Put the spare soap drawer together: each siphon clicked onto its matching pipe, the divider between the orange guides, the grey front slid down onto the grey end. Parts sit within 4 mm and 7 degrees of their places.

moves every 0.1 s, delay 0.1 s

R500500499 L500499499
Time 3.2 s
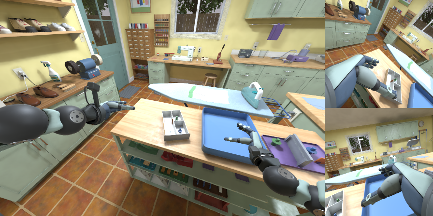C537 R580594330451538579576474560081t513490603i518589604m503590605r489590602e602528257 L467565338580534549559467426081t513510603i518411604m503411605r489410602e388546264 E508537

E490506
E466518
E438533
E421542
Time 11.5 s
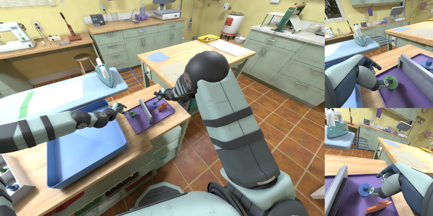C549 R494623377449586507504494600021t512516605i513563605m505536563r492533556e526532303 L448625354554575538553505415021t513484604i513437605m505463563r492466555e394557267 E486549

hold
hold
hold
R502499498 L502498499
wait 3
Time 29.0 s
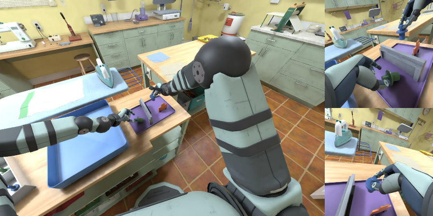C549 R489612373449586507503494600001t514531604i519553608m505536563r492533556e528524297 L459631344556580519524506403023t513485605i513436606m505463563r492466555e394560267 E486549

L500500499501500497500
hold
hold
hold
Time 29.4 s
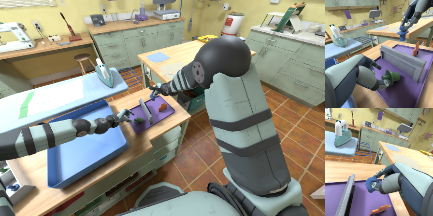C549 R489612373449586507503494600001t514531604i519553608m505536563r492533556e528524297 L459631344561577520524506403023t513485605i513436606m505463563r492466555e392562266 E486549

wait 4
L502499499
hold
hold
hold
L501507501500502499500
L501514503500504499500
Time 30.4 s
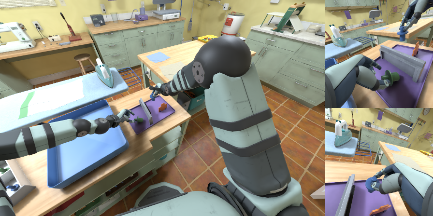C549 R489612373449586507503494600001t514531604i519553608m505536563r492533556e528524297 L459631344561577520524506403023t513485605i513436606m505463563r492466555e392562266 E486549

L501516502
L501512500
L501507499
hold
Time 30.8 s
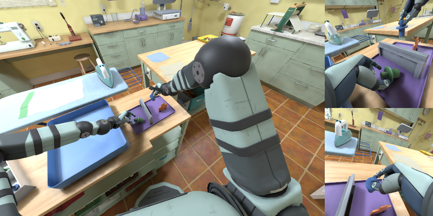C549 R489612373449586507503494600001t514531604i519553608m505536563r492533556e528524296 L459636345562576517521505402023t513485605i513436606m505463563r492466555e393566267 E486549

hold
hold
Lt504487500i505510500
Lt504485500i505507501
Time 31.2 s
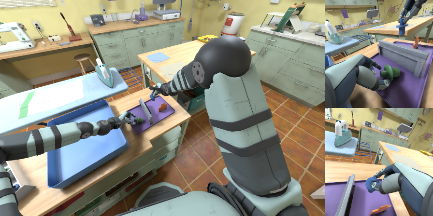C549 R489612373449586507503494600001t514531604i519553608m505536563r492533556e528524297 L459638345562576517521505402022t513484605i513436606m505463563r492466555e393566268 E486549

Li504507501
Li501507500
Li500509499
Li499510498
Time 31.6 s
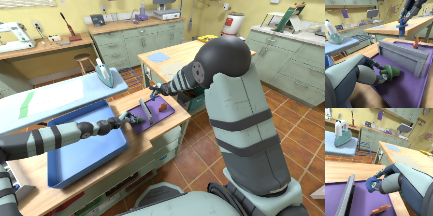C549 R489612373449586507503494600001t514531604i519553608m505536563r492533556e528524297 L459638345562576517521505402004t517471605i518446607m505463563r492466555e393566268 E486549

Lt500497500i499510498
Lt500494499i499510498
Lt501490498i500510498
Lt501487496
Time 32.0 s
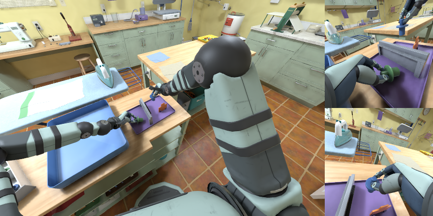C549 R489612373449586507503494600001t514531604i519553608m505536563r492533556e528524297 L459638345562576518521506402005t516474606i518450607m505463563r492466555e393566268 E486549

Lt501484495
Lt501484494
L501499499
R500498497500499500500 L501493499
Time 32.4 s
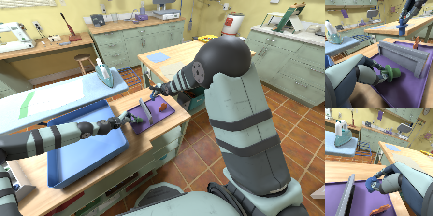C549 R489612373449586507503494600001t514531604i519553608m505536563r492533556e528524297 L459638345562576518521505402002t516470605i519448608m505463563r492466555e393566268 E486549

R499496495 L501487499
R498495494500498500500 L501483500500501501500
R497495493500498500500 L500483500501503502500
R497494493500498500500 L499481501503505504500
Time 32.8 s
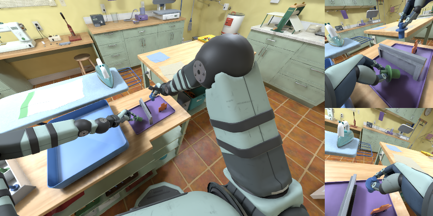C549 R488611372449586505501494600001t514531604i519553608m505536563r492533556e528523296 L459632345562577517520506402001t516469604i519447608m505463563r492466555e392563267 E486549

R497494493500498500500 L497478502504507507500
R497494492500497500500 L496473503505510509500
R497494492500497501500 L495470503506511510500
R497494491500497501500 L492469505507512511500
